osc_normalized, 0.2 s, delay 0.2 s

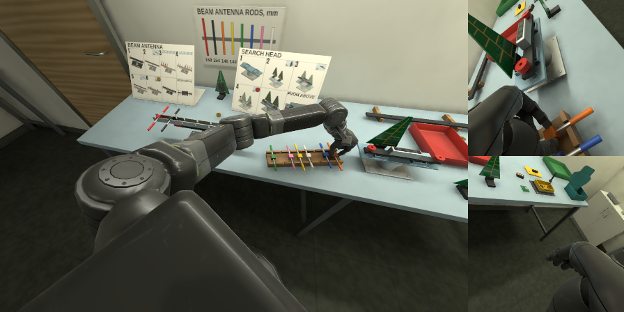R 279 -504 254, 1 1 -100, 92 -38 0, 96, tips 15 -12 123, 21 106 124, 4 106 125, -13 107 122, -28 104 102. L 629 47 37, 0 0 -100, -71 70 0, 4, tips 15 -32 125, 16 -60 126, 6 -43 72, -9 -40 64, -21 -39 58. Base. Head 45 50. Camera 63 52 542, 42 45 -79, 70 -71 -3

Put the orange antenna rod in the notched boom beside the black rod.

[0.000, 0.000, 0.000, 0.000, 0.000, 0.000, -1.00, 0.000, 0.000, 0.000, 0.000, 0.000, 0.000, 0.000, 0.000, 0.000, 0.000, 0.000, 0.000, 0.000, 0.000, 0.000, -0.013, 0.015, 0.202, 0.000, 0.000, 0.000, 1.00, 0.000, 0.000, 0.000, 0.000, 0.000, 0.000, 0.000, -0.001, -0.011, -0.003, 0.000, -0.008, -0.002, 0.003, -0.007, 0.000, 0.000, 0.000, 0.000, 0.000]
